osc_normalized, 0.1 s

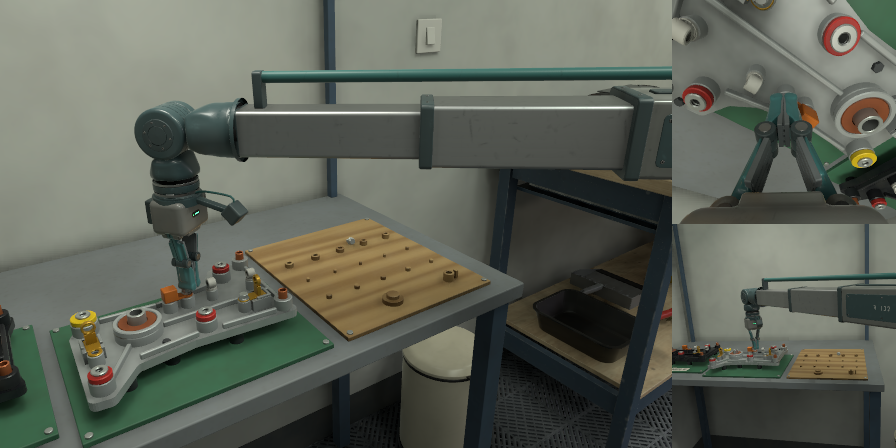R 719 -583 80, 1 0 -100, 78 63 1, 0. Base. Camera 916 139 464, -50 -78 -38, -84 55 -1

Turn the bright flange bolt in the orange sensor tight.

[0.000, 0.000, 0.000, -0.004, -0.010, -0.354, 1.00, 0.000, 0.000, 0.000]
